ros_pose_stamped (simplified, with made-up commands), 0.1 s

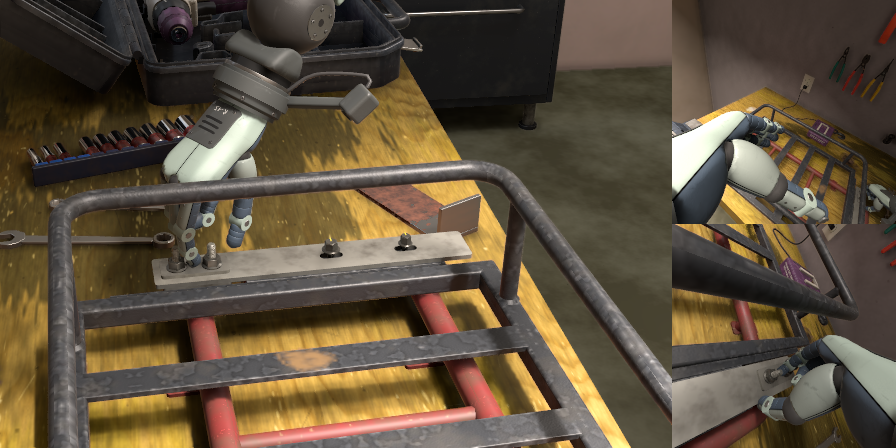R 673 -198 987, 0 0 -100, 98 18 -1, 18, tips 12 18 104, 12 61 105, 5 37 62, -9 33 55. L 517 160 1351, 33 -78 -53, -86 -48 17, 81, tips 13 10 103, 18 -89 104, 3 -89 105, -11 -90 102. Camera 1046 505 1470, -50 -71 -50, -83 56 2
right_pose: {position: {x: 0.6727, y: -0.1984, z: 0.9865}, orientation: {x: -0.642, y: -0.767, z: 0.003, w: 0.000}}
right_gripper: {position: 0.0179}
right_thumb: {thumb_x: 0.0123, thumb_y: 0.0184, thumb_z: 0.1045}
right_index: {index_x: 0.0125, index_y: 0.0611, index_z: 0.1052}
right_middle: {middle_x: 0.0055, middle_y: 0.0367, middle_z: 0.0622}
right_ring: {ring_x: -0.0085, ring_y: 0.0335, ring_z: 0.0553}
left_pose: {position: {x: 0.5166, y: 0.1599, z: 1.3515}, orientation: {x: 0.772, y: -0.408, z: 0.376, w: 0.309}}
left_gripper: {position: 0.0806}
left_thumb: {thumb_x: 0.0126, thumb_y: 0.0103, thumb_z: 0.1033}
left_index: {index_x: 0.0178, index_y: -0.0890, index_z: 0.1043}
left_middle: {middle_x: 0.0033, middle_y: -0.0895, middle_z: 0.1053}
left_ring: {ring_x: -0.0106, ring_y: -0.0901, ring_z: 0.1021}

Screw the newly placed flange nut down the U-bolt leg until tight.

right_pose: {position: {x: 0.6727, y: -0.1982, z: 0.9868}, orientation: {x: -0.618, y: -0.786, z: 0.004, w: 0.001}}
right_gripper: {position: 0.0177}
right_thumb: {thumb_x: 0.0123, thumb_y: 0.0185, thumb_z: 0.1045}
right_index: {index_x: 0.0122, index_y: 0.0606, index_z: 0.1052}
right_middle: {middle_x: 0.0049, middle_y: 0.0368, middle_z: 0.0620}
right_ring: {ring_x: -0.0085, ring_y: 0.0335, ring_z: 0.0554}
left_pose: {position: {x: 0.5168, y: 0.1595, z: 1.3514}, orientation: {x: 0.772, y: -0.409, z: 0.376, w: 0.309}}
